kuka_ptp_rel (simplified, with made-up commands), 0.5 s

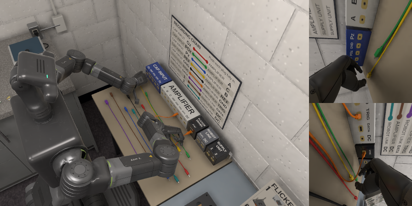R joints 69 10 -109 83 23 -103 73, 487 -119 39, 4 -71 -71, 100 -2 7, 10, tips 15 29 124, 15 64 126, 6 44 74, -10 40 66, -21 39 59. L joints 51 48 -82 94 1 -78 50, 516 373 37, 8 70 -71, -100 5 -7, 10, tips 15 -29 125, 15 -64 125, 6 -44 74, -10 -40 66, -21 -39 60. Torso joints 354. Base. Camera 80 -592 1209, 30 52 -80, 87 -49 0

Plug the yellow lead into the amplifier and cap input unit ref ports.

R: PTP_REL {A1 -0.47, A2 -0.71, A3 0.12, A4 -1.32, A5 -0.01, A6 -0.48, A7 0.39}
R: GRIP(10.0)
L: PTP_REL {A1 -0.35, A2 -0.19, A3 0.08, A4 -0.46, A5 -0.44, A6 0.00, A7 0.73}
L: GRIP(9.7)
